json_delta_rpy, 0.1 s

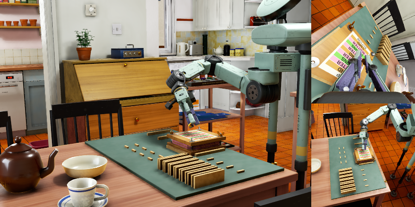R 581 131 869, -13 77 -62, 41 61 68, 8. Base. Camera 946 1600 1199, -14 -98 -16, -99 15 -2

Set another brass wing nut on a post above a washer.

{"arm": {"position": {"x": 2.1, "y": -7.6, "z": -1.0}, "rotation": {"roll": 1.3, "pitch": 9.0, "yaw": -5.6}, "grip": 0.06}}
